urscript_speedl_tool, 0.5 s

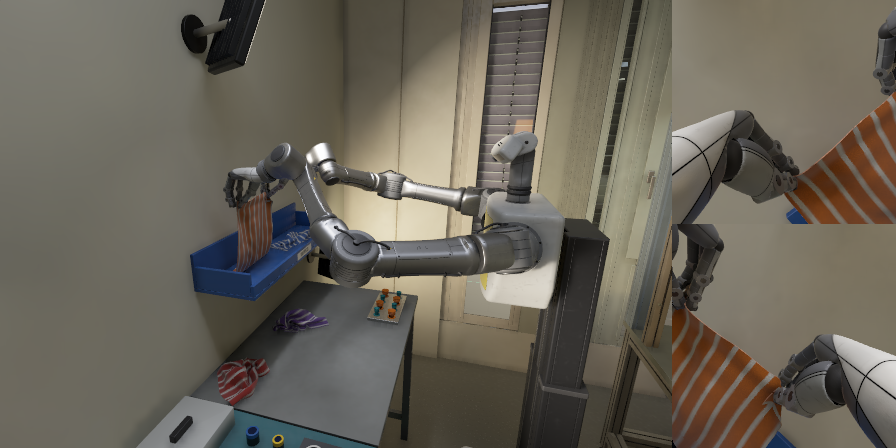R -236 262 1288, -46 89 3, -89 -46 6, 0, tips 19 55 132, 25 68 135, 7 58 136, -11 57 132. L -299 244 1100, -41 89 19, 82 45 -36, 0, tips 17 -43 135, 26 -53 135, 6 -53 136, -11 -52 131. Base. Camera 831, 0 28 96, 100 1 0

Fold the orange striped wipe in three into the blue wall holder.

speedl(in_tool([0.012, -0.075, 0.034, 0.11, 0.00, -0.01]), a=5) # right
rq_move(255) # right
set_thumb([0.000, 0.000, 0.000]) # right
set_index([0.000, 0.000, 0.000]) # right
set_middle([0.000, 0.000, 0.000]) # right
set_ring([0.000, 0.000, 0.000]) # right
speedl(in_tool([0.005, 0.077, 0.034, -0.12, 0.00, 0.00]), a=5) # left
rq_move(255) # left
set_thumb([0.000, 0.000, 0.000]) # left
set_index([0.000, 0.000, 0.000]) # left
set_middle([0.000, 0.000, 0.000]) # left
set_ring([0.000, 0.000, 0.000]) # left
set_base([0.000, 0.000, 0.000])
